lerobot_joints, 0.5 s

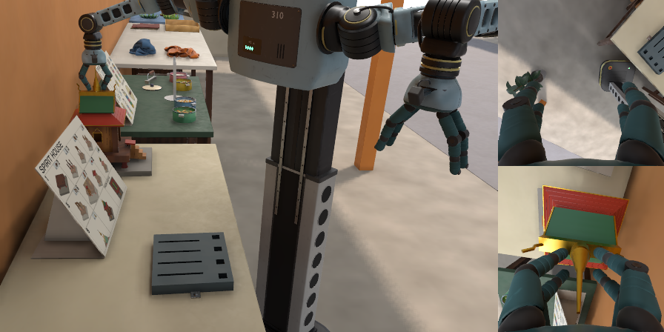R joints 73 108 -105 59 112 -68 -26, 152 -751 1046, 0 1 -100, 87 -49 -1, 35, tips 18 -26 131, 19 25 131, -19 26 131, -19 -26 131. L joints 56 116 -53 114 -75 89 -87, 303 504 1217, 0 0 -100, 0 -100 0, 112, tips 19 66 131, 19 -66 131, -19 -66 131, -19 66 131. Torso joints 875. Base. Camera 1070 760 1500, -70 -58 -40, -66 75 6
{"right_j1.pos": 73.3, "right_j2.pos": 108.5, "right_j3.pos": -104.5, "right_j4.pos": 58.7, "right_j5.pos": 111.8, "right_j6.pos": -67.9, "right_j7.pos": -25.6, "right_grip.pos": 31, "right_thumb_x.pos": 18.2, "right_thumb_y.pos": -25.6, "right_thumb_z.pos": 130.5, "right_index_x.pos": 18.6, "right_index_y.pos": 25.4, "right_index_z.pos": 130.6, "right_middle_x.pos": -18.6, "right_middle_y.pos": 26.2, "right_middle_z.pos": 131.2, "right_ring_x.pos": -18.6, "right_ring_y.pos": -26.1, "right_ring_z.pos": 130.8, "left_j1.pos": 55.6, "left_j2.pos": 116.0, "left_j3.pos": -52.8, "left_j4.pos": 114.0, "left_j5.pos": -74.6, "left_j6.pos": 89.2, "left_j7.pos": -87.3, "left_grip.pos": 100, "left_thumb_x.pos": 18.6, "left_thumb_y.pos": 66.1, "left_thumb_z.pos": 131.0, "left_index_x.pos": 18.6, "left_index_y.pos": -66.2, "left_index_z.pos": 131.0, "left_middle_x.pos": -18.6, "left_middle_y.pos": -66.2, "left_middle_z.pos": 131.0, "left_ring_x.pos": -18.6, "left_ring_y.pos": 66.2, "left_ring_z.pos": 131.0, "t1.pos": 875.2, "forward.pos": 0.0, "left.pos": 0.0, "turn_left.pos": 0.0}

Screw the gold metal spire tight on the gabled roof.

{"right_j1.pos": 78.6, "right_j2.pos": 106.8, "right_j3.pos": -105.3, "right_j4.pos": 58.9, "right_j5.pos": 107.2, "right_j6.pos": -70.0, "right_j7.pos": -96.4, "right_grip.pos": 31, "right_thumb_x.pos": 18.2, "right_thumb_y.pos": -25.6, "right_thumb_z.pos": 130.5, "right_index_x.pos": 18.6, "right_index_y.pos": 25.5, "right_index_z.pos": 130.6, "right_middle_x.pos": -18.6, "right_middle_y.pos": 25.9, "right_middle_z.pos": 131.2, "right_ring_x.pos": -18.6, "right_ring_y.pos": -25.7, "right_ring_z.pos": 130.7, "left_j1.pos": 55.6, "left_j2.pos": 115.9, "left_j3.pos": -52.6, "left_j4.pos": 114.0, "left_j5.pos": -74.5, "left_j6.pos": 89.4, "left_j7.pos": -87.3, "left_grip.pos": 100, "left_thumb_x.pos": 18.6, "left_thumb_y.pos": 66.1, "left_thumb_z.pos": 131.0, "left_index_x.pos": 18.6, "left_index_y.pos": -66.2, "left_index_z.pos": 131.0, "left_middle_x.pos": -18.6, "left_middle_y.pos": -66.2, "left_middle_z.pos": 131.0, "left_ring_x.pos": -18.6, "left_ring_y.pos": 66.2, "left_ring_z.pos": 131.0, "t1.pos": 874.0, "forward.pos": -0.1, "left.pos": 0.0, "turn_left.pos": 0.0}
